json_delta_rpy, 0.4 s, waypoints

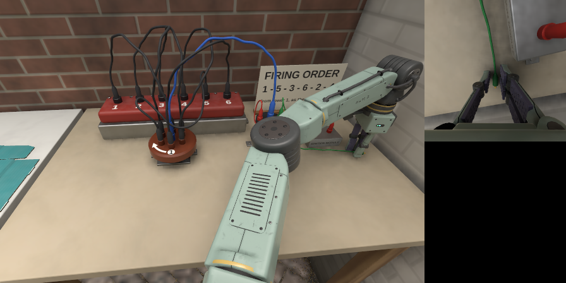R 749 -421 869, -1 -5 -100, 99 -11 0, 20. Base. Camera 241 5 1308, 76 4 -64, 6 -100 0

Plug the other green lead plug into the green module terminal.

{"arm": {"position": {"x": 0.0, "y": 0.1, "z": -1.9}, "rotation": {"roll": 0.0, "pitch": 0.0, "yaw": -0.1}, "grip": 0.00}}
